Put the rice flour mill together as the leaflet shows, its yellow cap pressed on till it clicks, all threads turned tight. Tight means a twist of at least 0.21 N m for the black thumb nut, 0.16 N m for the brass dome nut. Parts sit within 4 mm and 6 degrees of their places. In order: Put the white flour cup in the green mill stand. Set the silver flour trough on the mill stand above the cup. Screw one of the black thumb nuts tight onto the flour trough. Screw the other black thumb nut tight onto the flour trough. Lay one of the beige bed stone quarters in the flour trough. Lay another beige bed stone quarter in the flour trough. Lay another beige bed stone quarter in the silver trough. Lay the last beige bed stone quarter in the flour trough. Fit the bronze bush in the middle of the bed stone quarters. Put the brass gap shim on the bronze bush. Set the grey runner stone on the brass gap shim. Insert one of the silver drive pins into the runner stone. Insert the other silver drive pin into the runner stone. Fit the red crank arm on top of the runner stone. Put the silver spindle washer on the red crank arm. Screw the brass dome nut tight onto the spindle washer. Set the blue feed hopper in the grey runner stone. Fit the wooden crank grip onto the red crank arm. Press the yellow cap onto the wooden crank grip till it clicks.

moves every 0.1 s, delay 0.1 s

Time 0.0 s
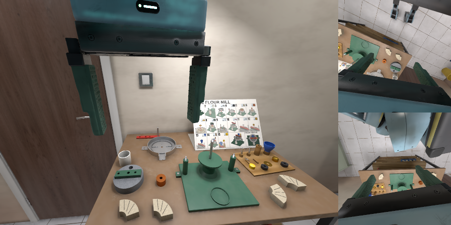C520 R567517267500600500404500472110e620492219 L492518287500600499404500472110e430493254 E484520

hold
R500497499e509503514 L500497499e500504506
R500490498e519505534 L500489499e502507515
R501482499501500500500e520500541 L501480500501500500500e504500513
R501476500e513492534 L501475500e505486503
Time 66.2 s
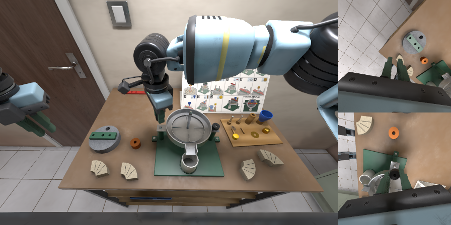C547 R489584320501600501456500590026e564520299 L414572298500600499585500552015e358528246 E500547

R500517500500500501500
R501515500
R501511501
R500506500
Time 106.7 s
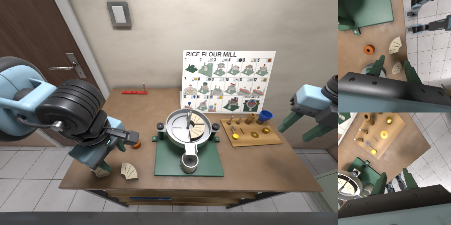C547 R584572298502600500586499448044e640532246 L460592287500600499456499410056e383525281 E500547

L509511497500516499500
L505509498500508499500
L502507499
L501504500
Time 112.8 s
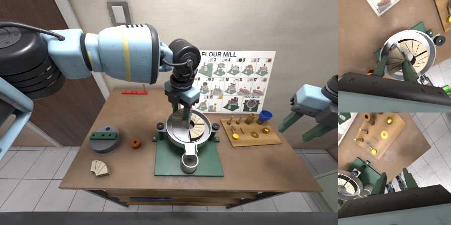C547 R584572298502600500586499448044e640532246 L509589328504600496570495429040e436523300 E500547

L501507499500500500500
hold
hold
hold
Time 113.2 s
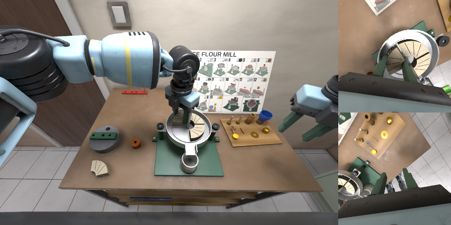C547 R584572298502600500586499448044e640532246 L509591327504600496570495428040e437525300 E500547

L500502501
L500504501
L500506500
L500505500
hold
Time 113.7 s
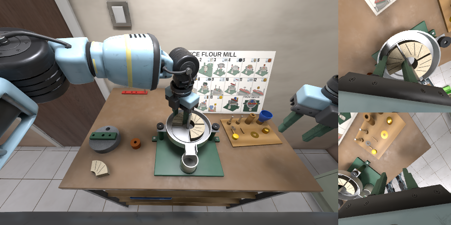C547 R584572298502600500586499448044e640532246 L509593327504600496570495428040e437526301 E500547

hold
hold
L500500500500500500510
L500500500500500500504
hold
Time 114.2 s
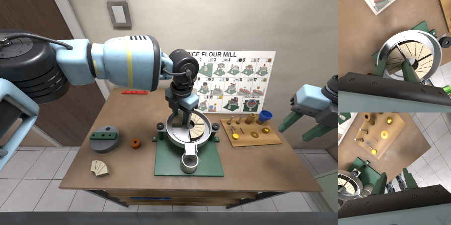C547 R584572298502600500586499448044e640532246 L509594328504600496570495428040e437526301 E500547

hold
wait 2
L499491500e500491498
L499481501
L497470502
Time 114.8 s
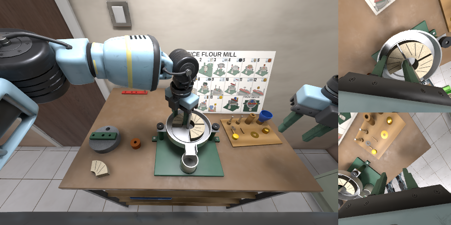C547 R584572298502600500586499448044e640532246 L509592327504600496570494428044e437525300 E500547

L493465502500498500500
L484469499500489501500
L474480493500479501500
L466486489500472501500
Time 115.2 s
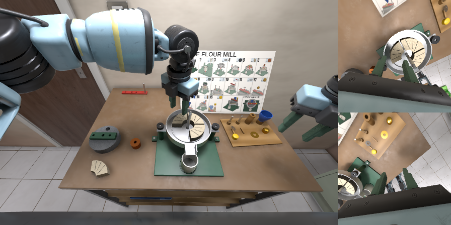C547 R584572298502600500586499448044e640532246 L506579328504600497574495433044e433518298 E500547

L461487487500468501500
L460487487500466502500
L459487487499466502500e464481482
L460488487499467501500
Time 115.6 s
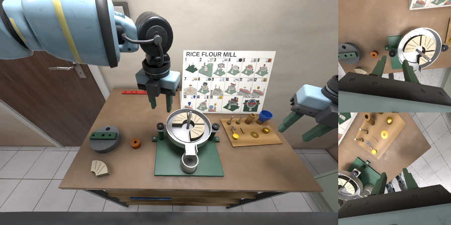C547 R584572298502600500586499448044e640532246 L490573323503600499597497474044e417510293 E500547

L459488486500466501500
L459488486500466502500
L461488487499467502500
L469493490499473501500
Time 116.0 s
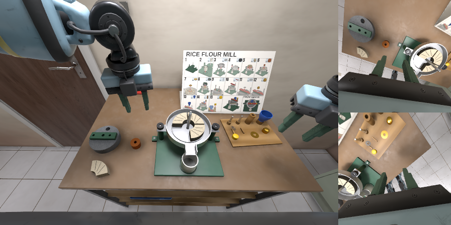C547 R584572298502600500586499448044e640532246 L472568317501600500597499524044e402504284 E500547

L478499493500481501500
L488503496500490501500e493496492
L496505499
L500504500
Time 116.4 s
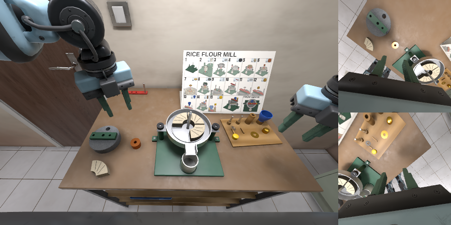C547 R584572298502600500586499448044e640532246 L462566313500600500585500552044e394502278 E500547

hold
hold
hold
B500498500
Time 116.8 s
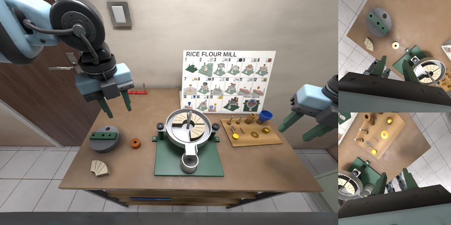C547 R584572298502600500586499448044e640532246 L461567313500600500585500552044e394502278 E500547

B500492500
B501483500
B501476500
B501472500
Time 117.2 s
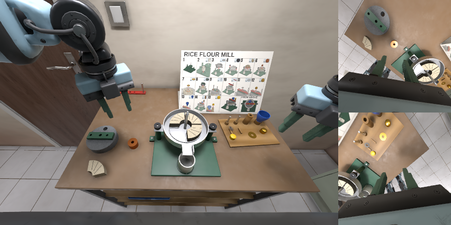C547 R584572298502600500586499448044e640532246 L462567313500600500585500552044e393502278 E500547

B501472500
B501477500
B501484499
B500493499
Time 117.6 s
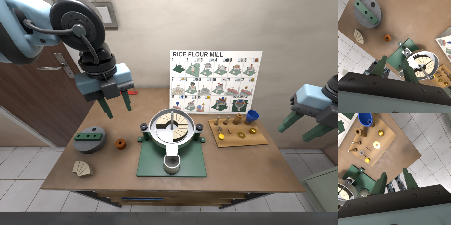C547 R584572298501600500586499448044e638532246 L461567313500600500585500552044e392502277 E500547

hold
hold
hold
hold
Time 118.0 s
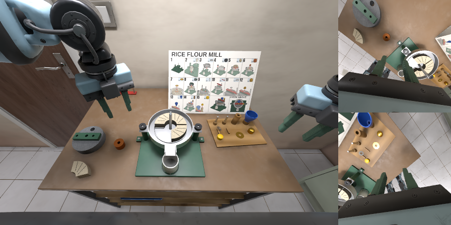C547 R584572298502600500586499448044e641532246 L462567313500600500585500552044e394502278 E500547

hold
hold
hold
L497491498
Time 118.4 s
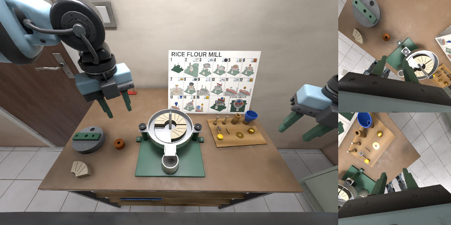C547 R584572298502600500586499448044e640532246 L461567313500600500585500552044e394502278 E500547

L492486495500499500503e491501494
L481499488500494500500e477513491
L468518481500488500500e466523487
L459529477500485500500
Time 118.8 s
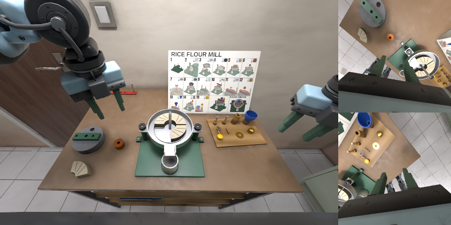C547 R584572298501600500586499448044e640532246 L455566309500600500582500557047e389503275 E500547

L456532475500485500505
L456534473499485500500
L456534473500485500503e461539465
L456534474500485500500
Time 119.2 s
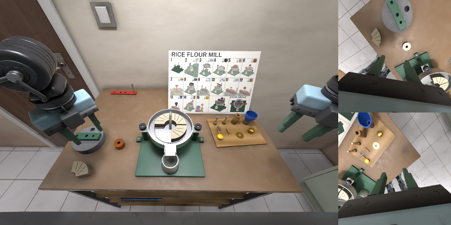C547 R584572298501600500586499448044e640532246 L437580298500600500567500575055e371515264 E500547

L458533475500486500500
L469527481500490501500
L480521487499493501500
L491514495
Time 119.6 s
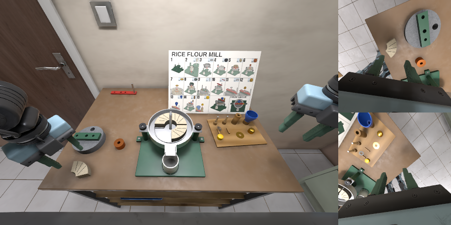C547 R584572298502600500586499448044e640532246 L421593288500600500552500585055e358531247 E500547

L497509499
hold
L500501500
hold
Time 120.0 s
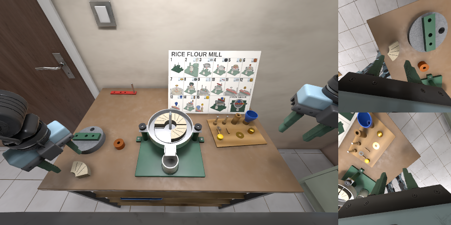C547 R584572298502600500586499448044e640532246 L419597287500600499551501586055e357534244 E500547

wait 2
L499510500500499500500
L499521499
L499528500
L499530500
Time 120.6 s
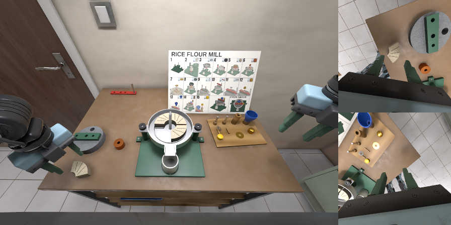C547 R584572298502600500586499448044e640532246 L419601287500600499550501587055e357535244 E500547

L500529500
L500524500
L500517500
L500509500
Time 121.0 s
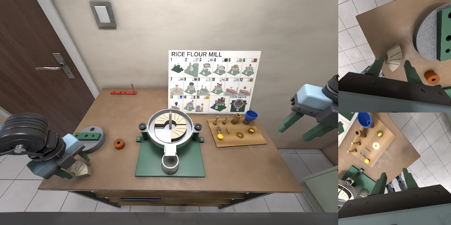C547 R584572298502600500586499448044e640532246 L419613287500600499550501587055e357539246 E500547

L500504500
hold
hold
L500500500500500500480
hold
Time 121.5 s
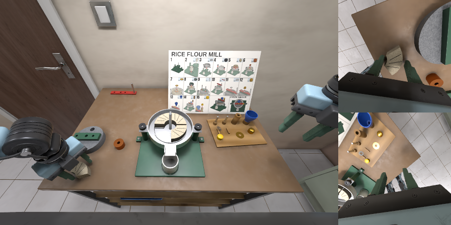C547 R584572298502600500586499448044e640532246 L419616287500600499550501587055e357539247 E500547

hold
hold
hold
L500500500501500500494
hold
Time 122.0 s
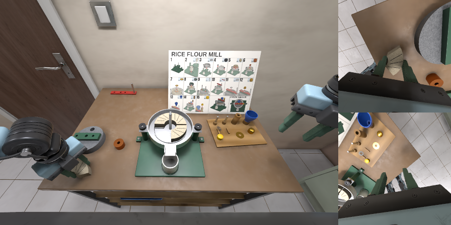C547 R584572298502600500586499448044e640532246 L419616287500600499550501587040e357539247 E500547

hold
L500490500
L501480500
L505474502500504500500
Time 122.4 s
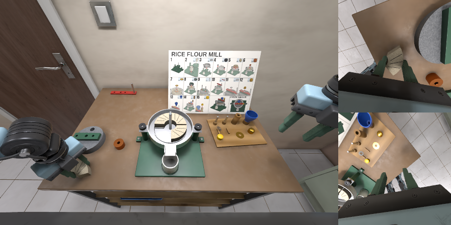C547 R584572297502600500586499448044e640532246 L419614287500600500550500587040e357539246 E500547

L510474503499510500500
L515480505500520501500
L519486506500528501500
L522489507500532501500
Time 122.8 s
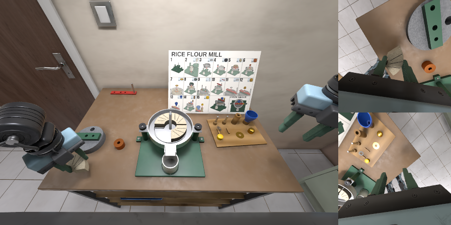C547 R584572298502600500586499448044e640532246 L423604289499600500563501578040e358536249 E500547

L523489508500532500500e515485525
L523489508500532500500e516484524
L524488508500532500500
L524489507500532501500
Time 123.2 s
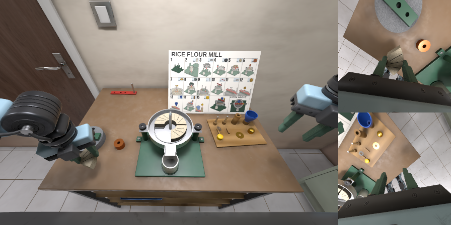C547 R584572298502600500586499448044e640532246 L433600292499600500592501539040e365530260 E500547

L524489508500533501500
L523489508500533500500
L524488507500532500500e519490519
L523489507500532500500e521488518
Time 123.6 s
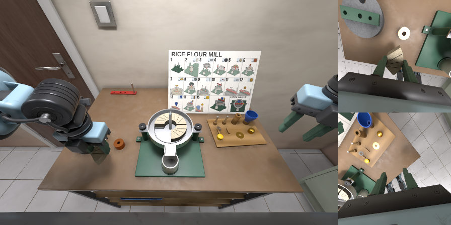C547 R584572297502600500586499448044e640532246 L443595295498600501600502491040e372526270 E500547

L524489508500532501500
L524488508500532501500
L523489507500532500500
L523489508500533500500
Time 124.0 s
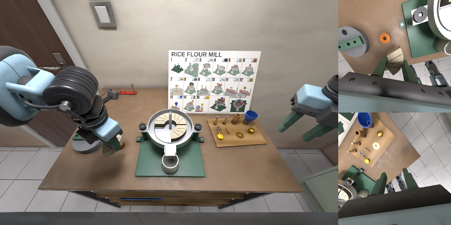C547 R584572298502600500586499448044e640532246 L454590299498600501584503445040e382521278 E500547

L523489508501533500500e519494513
L524488508501532500500e519493512
L524488508501532500500e520496512
L524489508500532500500e519499512
